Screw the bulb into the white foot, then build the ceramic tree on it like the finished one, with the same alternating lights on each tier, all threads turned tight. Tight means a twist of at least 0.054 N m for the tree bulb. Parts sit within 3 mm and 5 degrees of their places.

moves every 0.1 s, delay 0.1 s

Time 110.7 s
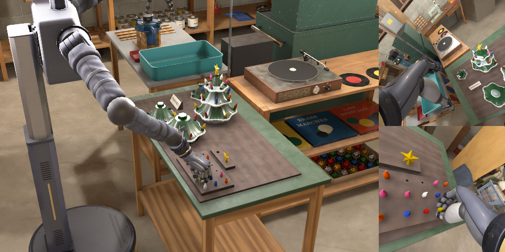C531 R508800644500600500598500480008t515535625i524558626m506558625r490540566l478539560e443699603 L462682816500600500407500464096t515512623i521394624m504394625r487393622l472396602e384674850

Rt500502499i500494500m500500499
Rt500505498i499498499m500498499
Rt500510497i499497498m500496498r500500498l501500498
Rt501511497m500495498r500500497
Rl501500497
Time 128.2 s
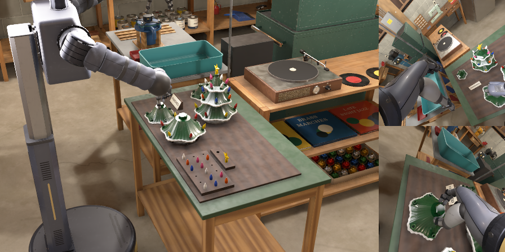C531 R462788780500600499512501599043t515518625i524576625m506576626r490541566l479540559e468713681 L462682816500600500407500464096t515512623i521394624m504394625r487393622l472396602e384674850

Rt500506500i500495500m500495500
hold
R500500500t500506500i500495500m500494500
Rt500506500i500495500m500494500
Rt500506500i500495500m500494500
Rt500506500i500495500m500494500
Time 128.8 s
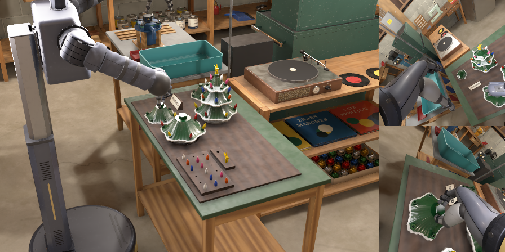C531 R462788780500600499512501599030t515525625i524569625m506569626r490541566l479540559e468713681 L462682816500600500407500464096t515512623i521394624m504394625r487393622l472396602e384674850

Rt500505499i499498500m500497499
Rt501515495i499495498m499494497r500500498l500500498
Rt502523492i498491497m499490495r500500497
Rt502524492i499489497l500500497
R500496500m500488495r500500497
R500489500m500488496r500500497l501500498
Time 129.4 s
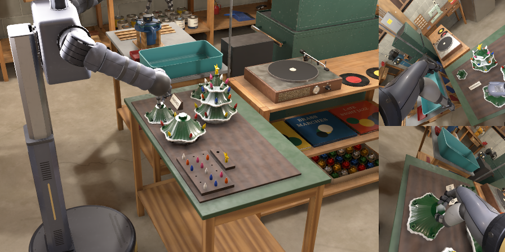C531 R462788780500600499512501599025t515527624i524567625m506567625r490541563l479540557e468713681 L462682816500600500407500464096t515512623i521394624m504394625r487393622l472396602e384674850

R500478500501502500500l501501498
R500468500501504500500i498489497r500500497l500501498
R502458496500506500500
R505451492500509500500r500501497l500500498e512481489
R509450486500511500500e512479484
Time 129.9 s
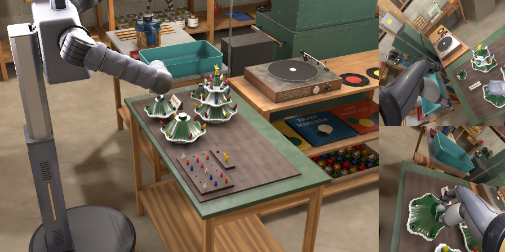C531 R462776780500600500517500599025t515527624i524567625m507567626r490541559l479541554e470709678 L462682816500600500407500464096t515512623i521394624m504394625r487393622l472396602e384674850

R512453480500511500500r500501498l500501498e511479479
R516459472500511500500e510479473
R520466465499511500500
R524474461499512501500r499501499l500501499
R526484458500512501500
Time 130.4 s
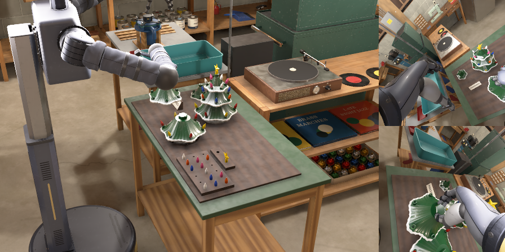C531 R470752767500600500537500593025t515527624i524567625m507567626r490542557l478542552e476698665 L462683816500600500407500464096t515512623i521394624m504394625r487393622l472396602e384674850

R527492456500511500500
R527498455499511500500e494492459
R525503459499510500500e492494463
R522507464500508500500e491497469
R516510473500506500500e492499477
